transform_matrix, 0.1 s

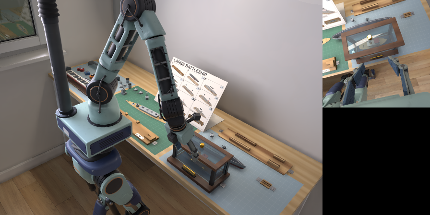R 200 -333 169, 38 0 -93, 0 -100 0, 82. Base. Camera -475 -858 936, 59 60 -55, 73 -68 4
matrix: 0.926 0.003 0.377 0.200 0.003 -1.000 -0.001 -0.333 0.377 0.002 -0.926 0.169; gripper: 0.082
base: 0.000 0.000 0.000

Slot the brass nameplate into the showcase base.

done
